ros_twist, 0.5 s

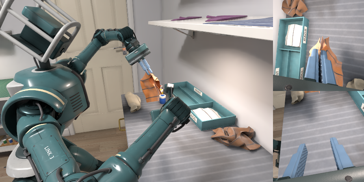R 457 -148 136, 5 80 -60, 100 0 7, 44. L 452 68 259, 43 -39 -81, -86 8 -50, 3. Base. Camera 303 -709 498, 10 92 -39, 99 -13 -7

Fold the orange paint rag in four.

right_twist: {linear: {x: -0.013, y: 0.018, z: -0.005}, angular: {x: 0.05, y: 0.06, z: 0.00}}
right_gripper: {position: 0.041}
left_twist: {linear: {x: -0.012, y: 0.004, z: -0.002}, angular: {x: 0.00, y: -0.01, z: -0.38}}
left_gripper: {position: 0.004}
cmd_vel: {linear: {x: 0.000, y: 0.000}, angular: {z: 0.000}}
